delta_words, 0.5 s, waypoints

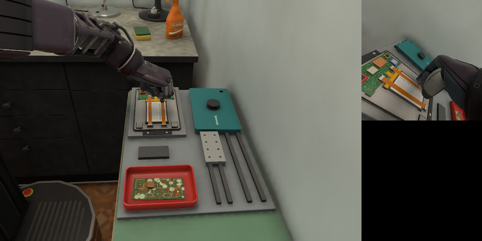R -31 374 564, 15 99 2, 98 -15 9, 0, tips 18 37 68, 15 40 104, 5 37 63, -8 34 56, -19 32 50. Base. Camera 1317, 3 61 79, 100 -5 0

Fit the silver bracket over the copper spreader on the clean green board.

R right 0 open 46t496465537i503542502m500532539r500500500l501500500 B500500500
